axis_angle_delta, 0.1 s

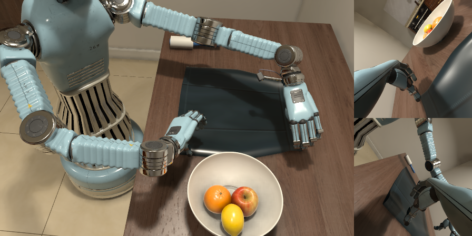R 600 100 74, 27 35 -90, -62 78 11, 72, tips 16 45 128, 25 133 127, 7 133 127, -11 134 122, -28 136 106. L 798 363 75, 19 21 -96, -78 63 -2, 46, tips 16 -58 128, 25 -120 127, 6 -120 127, -11 -121 122, -28 -124 106. Camera 980 -269 824, -49 40 -77, 64 77 0

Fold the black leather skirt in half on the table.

right position: -0.1 0.0 -1.9; rotation: -0.18 0.79 -0.59 0.1; gripper: 4.9; thumb: 0.0 1.2 0.0; index: 0.0 -1.2 0.0; middle: 0.0 -1.2 0.0; ring: 0.0 -1.2 0.0; little: 0.0 -1.1 0.0
left position: -0.1 -0.1 -2.0; gripper: 4.6; thumb: 0.0 0.0 0.0; index: 0.0 0.0 0.0; middle: 0.0 0.1 0.0; ring: 0.0 0.0 0.0; little: 0.0 0.0 0.0
